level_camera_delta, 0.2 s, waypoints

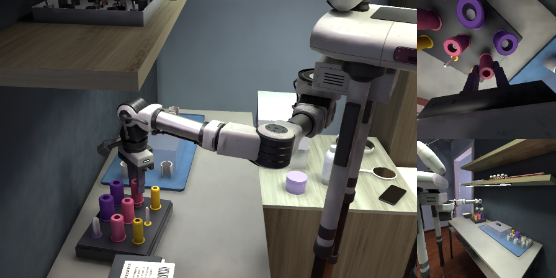R -180 665 984, -1 100 0, -63 0 78, 31. Base. Camera 1555, 1 46 89, 100 -3 0

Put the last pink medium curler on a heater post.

R500513500500500500515 B500500500
